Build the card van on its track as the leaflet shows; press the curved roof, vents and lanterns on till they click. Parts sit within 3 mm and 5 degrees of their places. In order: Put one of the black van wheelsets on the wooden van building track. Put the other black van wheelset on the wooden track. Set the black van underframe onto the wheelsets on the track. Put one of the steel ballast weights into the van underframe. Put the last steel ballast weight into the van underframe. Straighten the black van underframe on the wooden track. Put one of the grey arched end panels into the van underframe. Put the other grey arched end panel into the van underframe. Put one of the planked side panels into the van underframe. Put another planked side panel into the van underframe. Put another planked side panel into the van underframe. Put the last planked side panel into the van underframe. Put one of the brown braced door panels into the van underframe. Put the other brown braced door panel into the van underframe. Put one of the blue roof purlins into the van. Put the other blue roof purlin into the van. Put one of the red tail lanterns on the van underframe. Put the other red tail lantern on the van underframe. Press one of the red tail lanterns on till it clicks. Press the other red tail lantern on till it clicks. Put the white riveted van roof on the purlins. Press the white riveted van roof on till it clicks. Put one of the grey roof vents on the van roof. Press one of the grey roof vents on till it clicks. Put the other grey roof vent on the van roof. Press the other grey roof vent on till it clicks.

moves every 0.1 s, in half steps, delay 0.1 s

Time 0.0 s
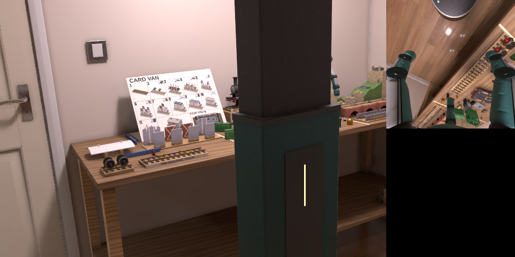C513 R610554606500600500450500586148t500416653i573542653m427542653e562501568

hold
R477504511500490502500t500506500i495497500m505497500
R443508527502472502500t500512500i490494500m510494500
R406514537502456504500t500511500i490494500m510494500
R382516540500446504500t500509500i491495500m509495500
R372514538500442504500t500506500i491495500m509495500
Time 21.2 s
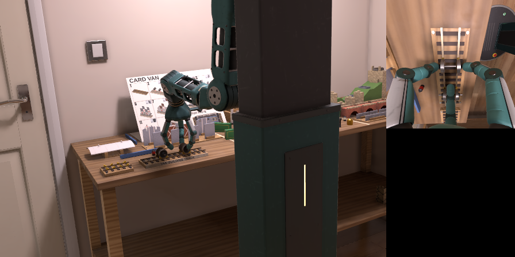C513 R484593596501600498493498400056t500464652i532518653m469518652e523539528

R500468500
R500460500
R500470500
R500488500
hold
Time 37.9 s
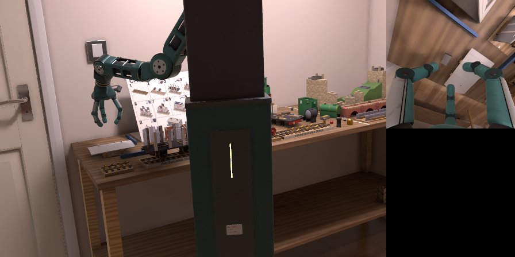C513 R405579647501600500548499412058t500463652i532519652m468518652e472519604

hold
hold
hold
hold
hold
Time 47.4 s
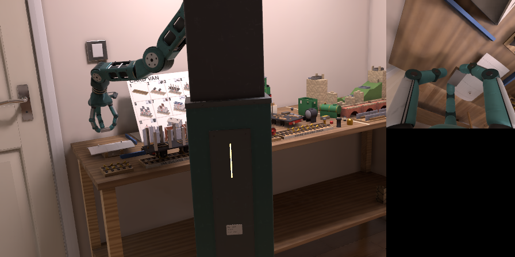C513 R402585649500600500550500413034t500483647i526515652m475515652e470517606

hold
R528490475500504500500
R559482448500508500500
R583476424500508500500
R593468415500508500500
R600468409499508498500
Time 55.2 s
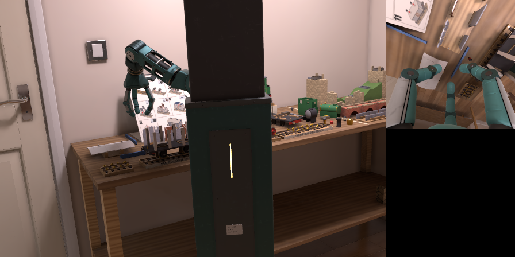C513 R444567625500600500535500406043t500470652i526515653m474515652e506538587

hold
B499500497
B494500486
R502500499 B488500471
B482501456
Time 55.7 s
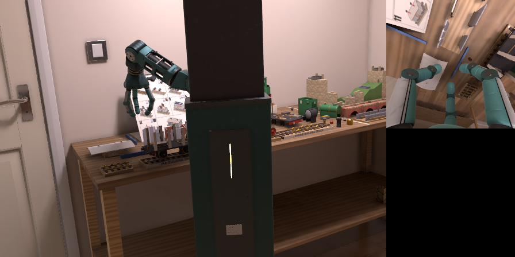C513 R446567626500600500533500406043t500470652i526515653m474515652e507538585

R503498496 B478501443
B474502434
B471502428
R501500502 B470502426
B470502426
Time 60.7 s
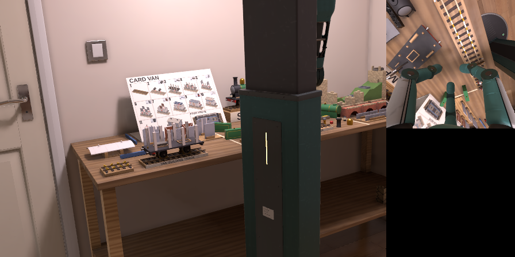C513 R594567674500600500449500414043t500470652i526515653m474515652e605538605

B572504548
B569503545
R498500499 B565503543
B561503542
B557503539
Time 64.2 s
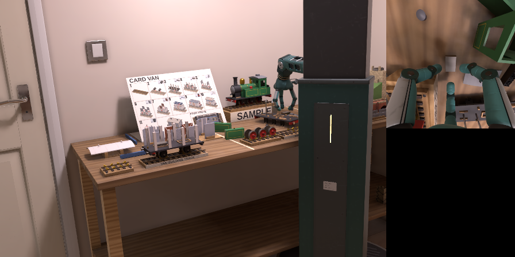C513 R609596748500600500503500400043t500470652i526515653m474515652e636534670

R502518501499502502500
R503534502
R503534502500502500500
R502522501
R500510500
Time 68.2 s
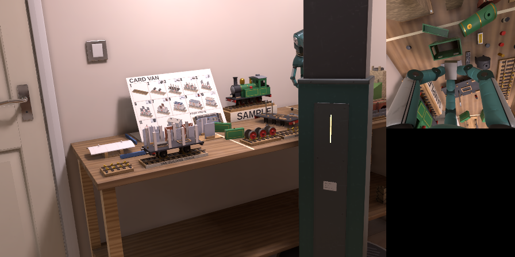C513 R633565727499600500464500407022t500480652i519511652m486508650e646522649

R594476416498552499500i485488491
R584486425499550497500i486488491
R563494445499538497500i486488491
R533498473497520498500i486488492
R509500493497506498500i486488492
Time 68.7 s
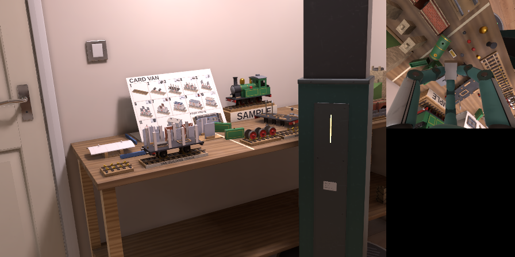C513 R651562710499600500433500425022t500480652i519511652m486508650e650522635

Ri486488492
Ri486488492
Ri486487492
Ri486487492
R501500498i486487492 B494500507
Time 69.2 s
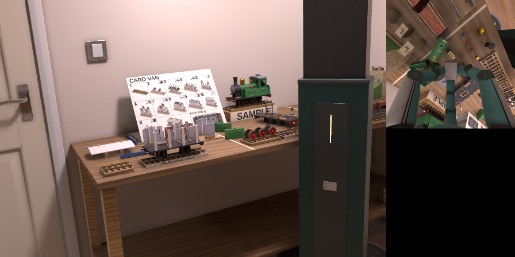C513 R651562711500600500433500425022t500480652i519511652m486508650e650523635

Ri486487491 B483500520
Ri486487491 B469499537
R493496493i486487491 B458498552
Ri486487492 B448497563
Ri486487492 B441496570
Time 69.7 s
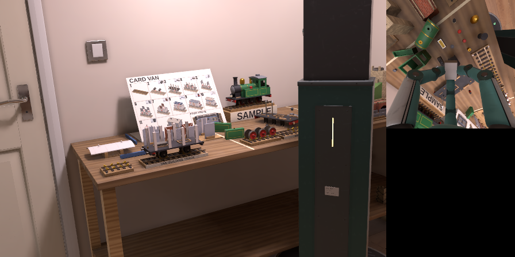C513 R631562697500600499444499417022t500480652i519511652m486508650e640523622

Rt501513494i486487491m509494495 B437495575
Rt501513494i486487491m509494495 B436495575
Rt501513494i486487491m509494495 B439496571
Rt501513494i486487491m509494495 B444496565
Rt501513494i486487491m509494495 B452497557
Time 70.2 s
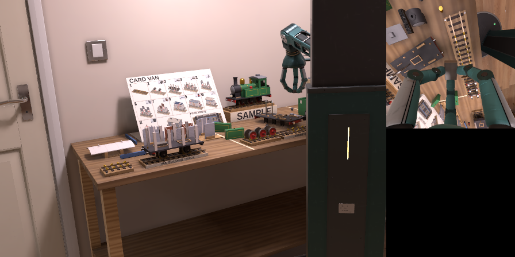C513 R598562662501600500468500405022t500480652i519511652m486508650e627523593

Rt501513494i486486491m509494495 B462498543
Rt501513494i486486491m509494495 B475498528
Rt501513494i486486491m509494495 B488499513
R503502510t501513494i486486491m509494495 B497499505
Rt501513494i486486491m509494495 B501499508
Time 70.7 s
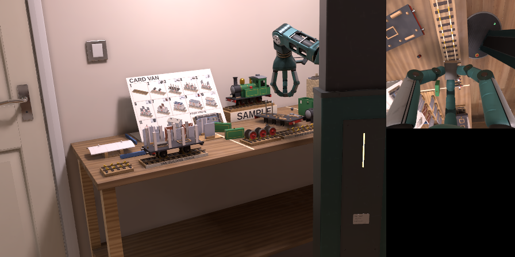C513 R589562648500600500477500403022t500480652i519511652m486508650e624523582

Rt501513494i486486491m509494495 B501499518
Rt501513494i486486491m509494495 B500499528
Rt501513494i486486491m509494495 B500499537
Rt501513494i486486491m509494495 B500499544
Rt501513494i486486491m509494495 B500499551
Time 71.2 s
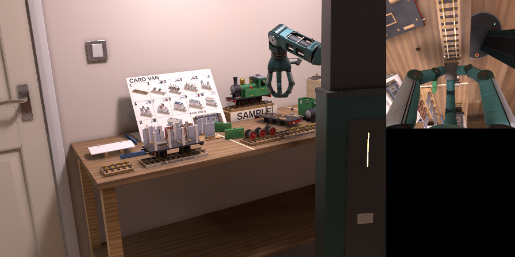C513 R581562645500600500487500401022t500480652i519511652m486508650e623523582

R499500503t501513494i486486491m508494495 B500499557
Rt501513494i486486491m508494495 B500499563
Rt501513494i486486491m508494496 B500499569
Rt501513494i486486491m508494496 B500499574
Rt501513494i486486491m508494496 B500499578
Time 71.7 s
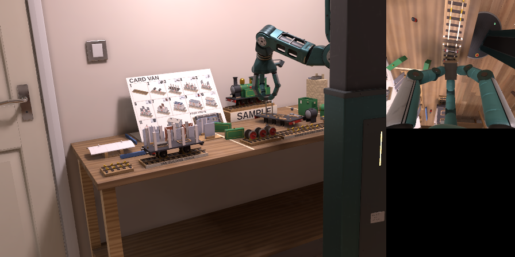C513 R563562634500600500511500401022t500480652i519511652m486508650e619523583

R500500498t501513494i486486491m508494495 B500499581
Rt501513494i486486491m508494495 B501499583
Rt501513494i486485491m508494495 B501499585
Rt501513494i486485491m508494496 B501499586
Rt501513494i486485491m508494496 B500499586
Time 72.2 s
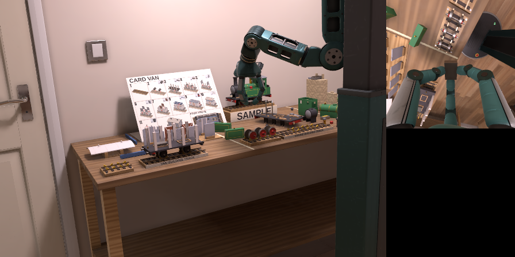C513 R546562613501600500540500409022t500480652i519511652m486508650e614523581

Rt501514494i486485491m508494496 B500499585
Rt501514494i486485491m508494496 B501499583
Rt501514494i486485491m508494496 B501499580
Rt501513494i486485491m508494496 B501499577
Rt501513494i486485491m508494496 B501499572
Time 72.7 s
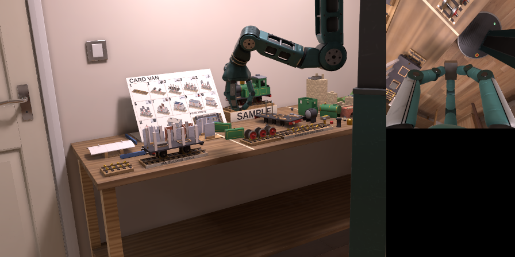C513 R535562589501600500566500425022t500480652i519511652m486508650e610523579

Rt501514494i486485491m508494496 B501499566
Rt501514494i486485491 B501499561
Rt501514493i486485491m508494495 B501499555
Rt501513493i486485491m508494495 B501498548
R501498503t501513494i486485491 B500498541
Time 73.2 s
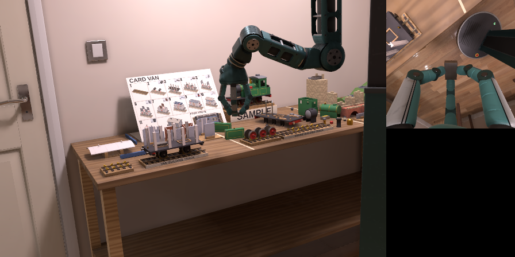C513 R532562570500600500580500440022t500480652i519511652m486508650e607523576

Rt501513494i486485491m508494496 B500498533
Rt501513494i486485491m508494496 B501498523
Rt501514494i486485491m507494496 B501498515
R499500502t501513494i486485491m508494496 B501498508
Rt501513494i486485491m508494496 B503498507
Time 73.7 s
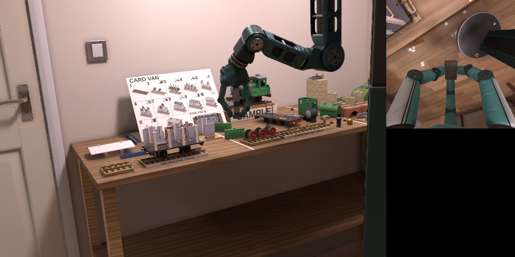C513 R532562563500600500585500447022t500480652i519511652m486508650e607523575

Rt501514494i486485491m508494496 B507498513
Rt501514494i486484491m508494496 B513499528
Rt501514494i486484491m507494496 B519499544
Rt501513494i486484491m507494496 B524500558
R496502499t501513494i486484491m507494496 B529501571
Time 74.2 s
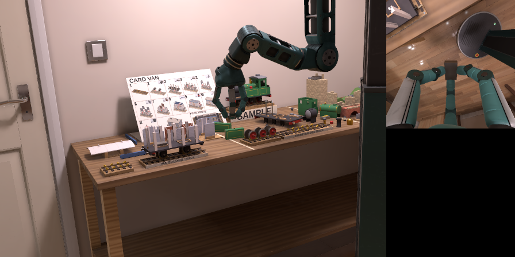C513 R526562560500600500589500453022t500480652i519511652m486508650e599523577

Rt501513494i486484491m507494496 B533502582
R500500497t501514493i487484490m507494495 B537503589
Rt501514493i487484490m507494495 B539504594
Rt501514494i487484491m507494496 B541504595
Rt501512494i487484491m507495496 B542505594
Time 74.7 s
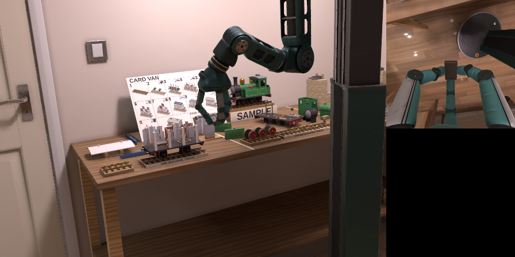C513 R513562540500600500598500479022t500480652i519511651m486508650e579523576

Rt501512494i487484491m507495496 B542505593
Rt501513494i487484491m507495496 B541505589
Rt501514493i487484491m507495496 B539505582
Rt501514493i487484491m507495496 B535504575
R502498499t501513494i487484491m507495496 B531504566
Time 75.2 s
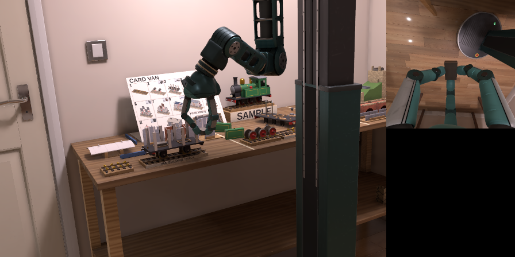C513 R506562515500600500600500508022t500480652i519511651m486508650e558523569

Rt501513494i487484491m507495496 B527504555
R502498502t501513494i487484491m507495496 B522503543
Rt501513494i487484491m507495496 B516503530
Rt501513494i487484491m507495496 B510502518
Rt501513494i487484491m507495496 B505502507
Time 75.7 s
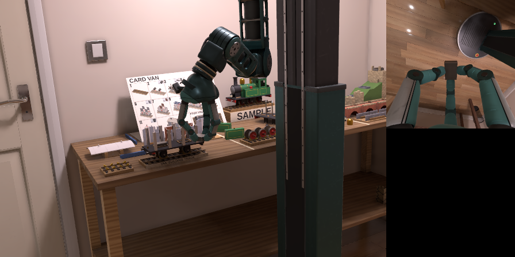C513 R505562502500600501597500523022t500480652i519511651m486508650e549523563

R502498504t501513494i487484491m507495496
Rt501513494i487484491m507495496
Rt501513494i487484491m507495496
Rt501513494i487484491m507495496
Rt501513494i487484491m507495496
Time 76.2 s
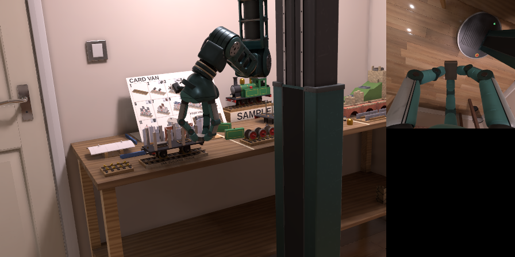C513 R505562502500600500597500523022t500480652i519511651m486508650e548523563

Rt501513494i487484491m507495496
Rt501513494i487484491m507495496
Rt501513494i487484491m507495496
Rt501513494i487484491m507495496
Rt501513494i487484491m507495496
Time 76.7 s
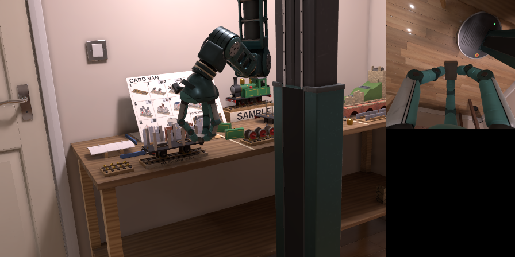C513 R505562502500600500597500523022t500480652i519511651m486508650e548523563

R495498518500512500500t501513494i487484491m507495496 B500500500
R489494549500534500500t501513494i487484491m507495496
R483488579500554500500t501513494i487484491m506495496
R481486600500570500500t501513494i487484491m506495496
R479486606502578500500t501513494i487484492m506495497
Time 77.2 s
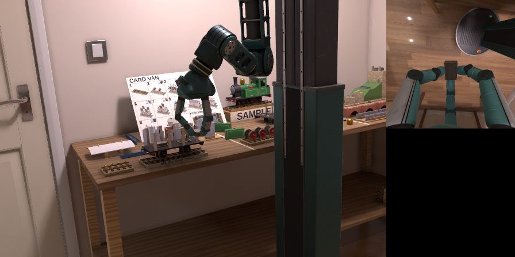C513 R502560517501600500599499488022t500480652i519511651m486508649e552522568

R479488602502580500500t501513494i487484492m506495497
R477490600502580500500t501513494i487484491m506495497
R477494600502580502500t501513494i486484491m507495497
R477498606504578502500t501513494i486484491m507495497
R478504614504580500500t501513494i486484491m507495497
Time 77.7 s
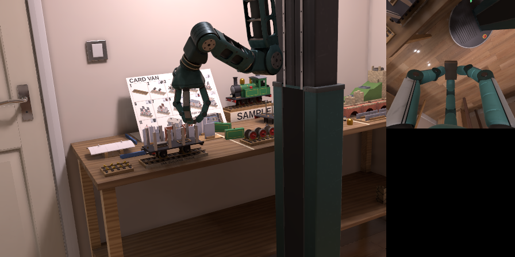C513 R496558543500600500567500426022t500480652i519511652m486508650e558521567

R476512620502578500500t501513494i486484490m507495496
R473520628502574500500t501513494i486484491m507495496
R471528632502564500500t501513494i486484491m507495496
R469534632504554500500t501513494i486484491m506495496
R471540630504544500500t501513494i486484491m506495496
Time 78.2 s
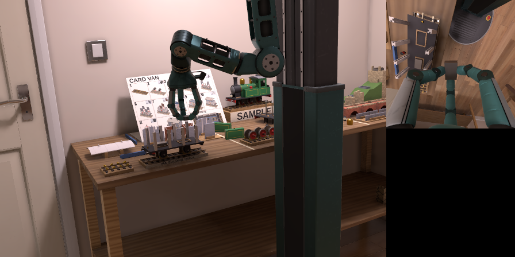C513 R489564576501600499511499401022t500480652i519511652m486508650e554522558

R473544628504536500500t501513494i486484491m506495496
R479552600502524502500t501513494i486484491m506495497
R488562553502512502500t501513494i486484491m506495497
R497564516t501513494i486484491m506495497
R500558502t501513494i486484491m507494496
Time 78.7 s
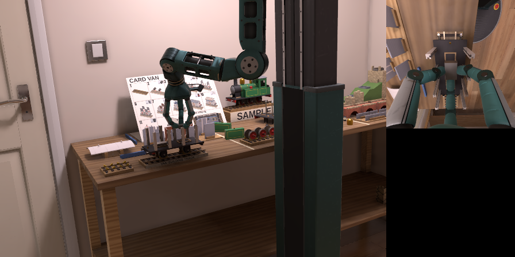C513 R485579597501600500492500400022t500480652i519511652m486508650e546523558

R500540498t501513494i487484491m507494496
R500518498t501513494i487484491m507494496
Rt501513494i486484491m507495496
Rt501513494i486484491m507495496
Rt501513494i486484491m507495496
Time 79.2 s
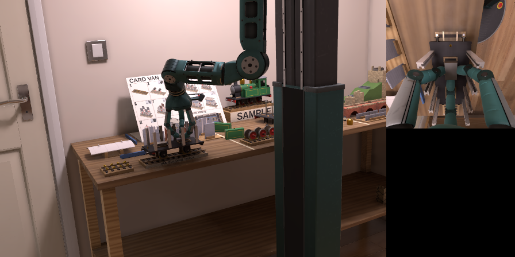C513 R485584596500600500492500400022t500480652i519511652m486508650e546523558

R498506502497500492500t501513494i487484491m506495496
R496516502490500477500t501513494i486484491m506495497
R494520502486502475500t501513494i486484491m506495497
R494514502t501513494i486484491m506495497
R498508502498500496500t501513494i487484491m507494496
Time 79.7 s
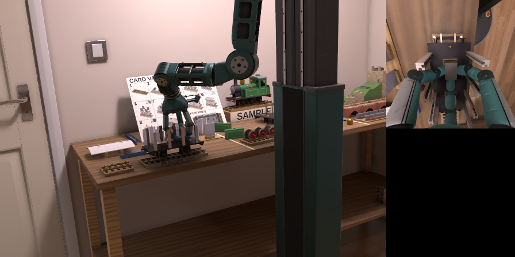C513 R484587597513599494491495401022t500480652i519511652m486508650e537522561

Rt501513494i487484491m507494496
R502498500t501513494i487484491m507494496
R496498502t501513494i486484491m507494496
R494500502502500502500t501513494i486484491m507494496
R498500500505500508500t501513494i487484491m507494496
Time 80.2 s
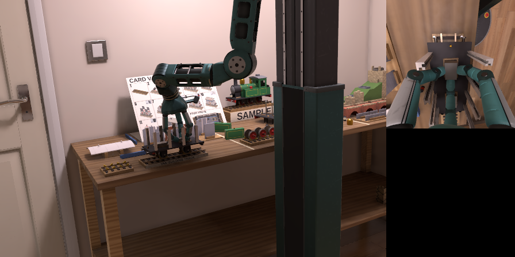C513 R484588597513599494491495400022t500480652i519511652m486508650e537522561

R502500498507500514500t501513494i487484491m507495496
R504500498509500513500t501513494i487484491m506495497
R504500498507500510500t501513494i488485492m506495496
Rt501513494i488485492m507494496
R500502500t501513494i488485492m507494496
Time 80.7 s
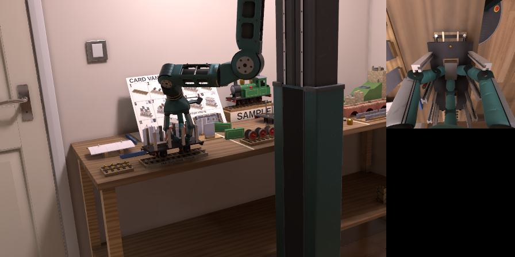C513 R485587597505600500492500400022t500480652i519511652m486508650e543523559

Rt501513494i488485492m506495496
Rt501513494i488485492m506495496
Rt501507497i494492496m503497498
Rt500499500i499500500m500500501
Ri501500500m499500500
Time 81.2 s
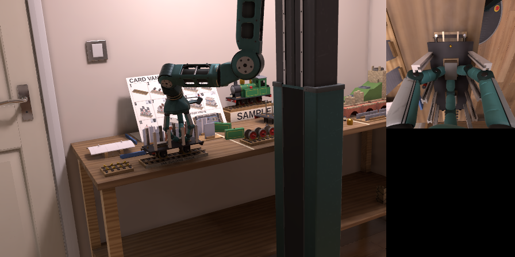C513 R484588597505600499492500400023t500479652i519511651m485508650e542523559

Rt500499500i501501500m499501500
Rt500499500i502501500m498501500
Rt500498500i502501500m498501500
hold
Rt500499499i502501501
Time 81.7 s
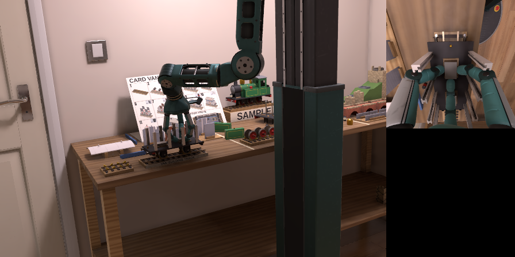C513 R484588597505600499492500400028t500476652i520512651m483510650e542523559

Ri502501501
Rm498501501
Rt500499501m497502502
Rm496502502
Rt500498501m496502502
R500496500
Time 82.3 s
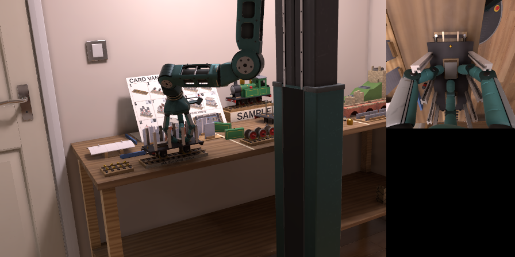C513 R485588597505600499492500400033t500475652i522513652m479512652e543523559

R500488500
R500476500m499501500
R500464500
R500466500
R500482500
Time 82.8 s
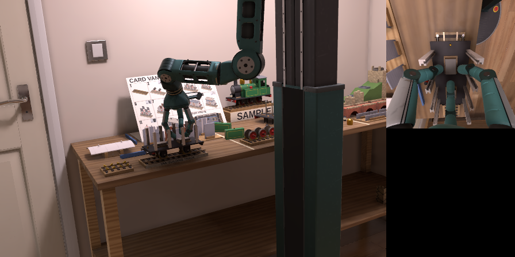C513 R484581597505600499492500400035t500474652i522513652m478513652e543523559

hold
R500500500
hold
R502482504500502500500t500505500i497498501m504498500
R505450514500506502500
R511432539502512502500t500505500i496498500m504498500
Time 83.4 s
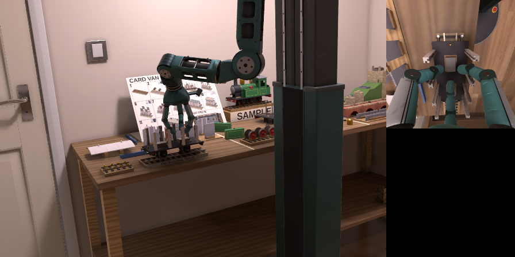C513 R485576598504600499490500401030t500477652i520512653m480512653e543523559

R521436577502522502500t500502499i497498499m503498499
R529450604502530502500t500507497i491495496m509495496
R534464616502532502500t500502499i497498499m503498499
R535480622502530502500t500506498i492496497m507496497
R535492624502528502500t500497502i504502502m496502502
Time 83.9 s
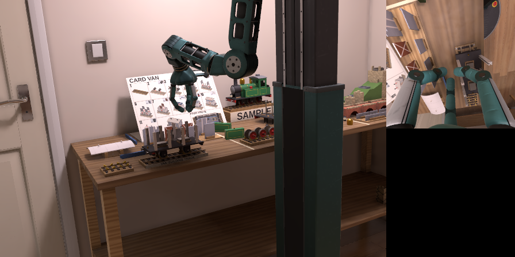C513 R492564623502600500466500406016t500483651i514508650m486508650e535522567

R537502622504526502500
R537514622504522502500
R535524622504520502500
R534532620504516502500
R532542608502514502500
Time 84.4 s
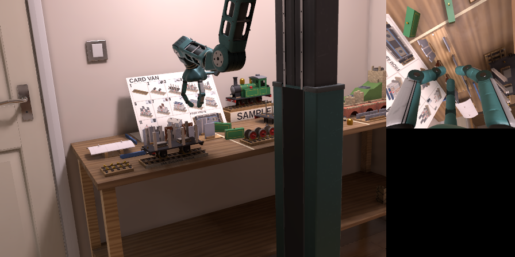C513 R502568655500600501448501414024t500480652i517510652m483510652e529517585

R526554592502510502500
R517558565502506502500
R508554532
R501540508
hold
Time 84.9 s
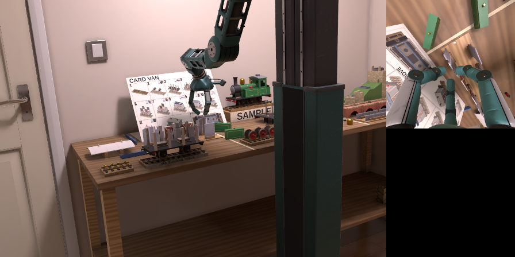C513 R506581670499600501444500417024t500480652i518510652m483510652e526511596

R498504498
R500500498502500500500
hold
hold
R500516502t500505500i496498500m504498500
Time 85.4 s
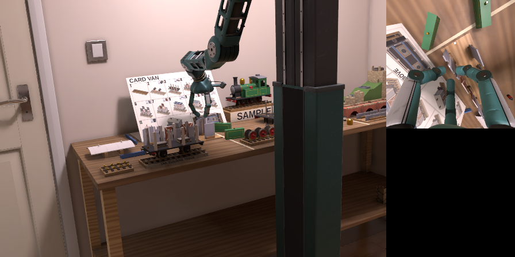C513 R506582669499600502444501417024t500480652i518510652m483510652e526511596

R502532502
R502532500t500505500i496498500
R502522500t500505500i496498500m504498500
Rt500505500i496498500m504498500
R500504500t500505500i496498500m504498500
